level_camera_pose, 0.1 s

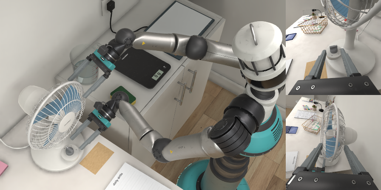R -160 1067 818, -67 52 -53, -68 -15 72, 70. L -176 1319 745, -68 36 -64, -68 0 73, 46. Camera 1328, 4 80 60, 100 -6 0
R460767455433552447432485572070 L456830436432536436432500573046

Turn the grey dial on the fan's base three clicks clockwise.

R460767454433552447432485572067 L455830435
